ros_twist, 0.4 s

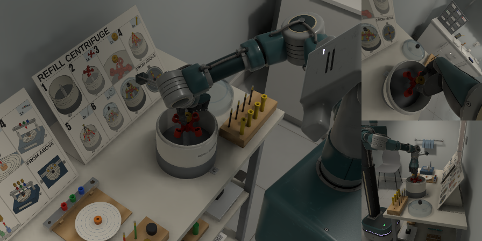R 552 -152 167, 0 0 -100, 32 -95 0, 13, tips 14 27 125, 15 64 126, 7 45 62, -10 43 56, -22 42 51. Base. Camera -114 509 1169, 49 -47 -74, -68 -73 1

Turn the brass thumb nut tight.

twist: {linear: {x: -0.002, y: 0.001, z: 0.000}, angular: {x: 0.00, y: 0.00, z: 1.71}}
gripper: {position: 0.018}
thumb: {thumb_x: 0.000, thumb_y: -0.013, thumb_z: 0.001}
index: {index_x: 0.000, index_y: 0.014, index_z: 0.000}
middle: {middle_x: 0.000, middle_y: 0.000, middle_z: 0.000}
ring: {ring_x: 0.000, ring_y: 0.000, ring_z: 0.000}
little: {little_x: 0.000, little_y: 0.000, little_z: 0.000}
cmd_vel: {linear: {x: 0.000, y: 0.000}, angular: {z: 0.000}}
